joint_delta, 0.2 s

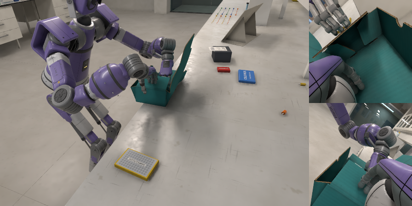R joints 78 44 -33 98 104 -86 -49, 481 -127 1001, 0 24 -97, -2 97 24, 57, tips 15 12 125, 22 86 125, 4 82 126, -13 82 122. L joints 75 28 -42 100 70 -81 -32, 515 40 919, 11 0 -99, -18 98 -2, 40, tips 15 -19 125, 21 -74 126, 4 -74 125, -12 -75 122. Torso joints 412. Base. Camera 836 -922 1479, -31 77 -55, 93 36 -2

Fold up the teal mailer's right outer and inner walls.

R525488464506452483527498t500500500i500497501m500501500r500500500 L490500496491497507490498t505498500i501502500m500500500r500499500 T499
